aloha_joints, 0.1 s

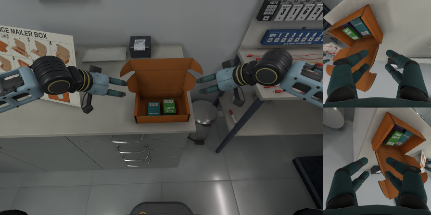R joints 70 67 -78 117 76 -47 -65, 524 -164 1070, 47 46 -75, -50 84 20, 38, tips 18 -27 131, 19 27 131, -19 27 131, -19 -27 131. L joints 75 68 -83 123 66 -48 -49, 509 156 1070, 52 -41 -75, 41 89 -20, 38, tips 19 27 131, 19 -27 131, -19 -27 131, -19 27 131. Torso joints 801. Base. Head 0 55. Camera 126 0 1490, 58 0 -82, 0 -100 0
[1.303, 1.184, -1.455, 2.146, 1.156, -0.830, -0.863, 0.34, 0.019, 0.027, 0.131, 0.019, -0.027, 0.131, -0.019, -0.027, 0.131, -0.019, 0.027, 0.131, 1.228, 1.165, -1.354, 2.038, 1.324, -0.826, -1.135, 0.34, 0.018, -0.027, 0.131, 0.019, 0.027, 0.131, -0.019, 0.027, 0.131, -0.019, -0.027, 0.131, 0.801, 0.000, 0.000, 0.000, -0.004, 0.955]

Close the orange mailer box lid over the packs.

[1.303, 1.198, -1.422, 2.013, 1.512, -0.839, -1.034, 0.35, 0.019, 0.028, 0.131, 0.019, -0.027, 0.131, -0.019, -0.026, 0.131, -0.019, 0.028, 0.132, 1.226, 1.146, -1.315, 1.881, 1.643, -0.902, -1.275, 0.34, 0.018, -0.028, 0.131, 0.019, 0.028, 0.130, -0.019, 0.027, 0.131, -0.019, -0.028, 0.131, 0.801, 0.000, 0.000, 0.000, -0.004, 0.955]
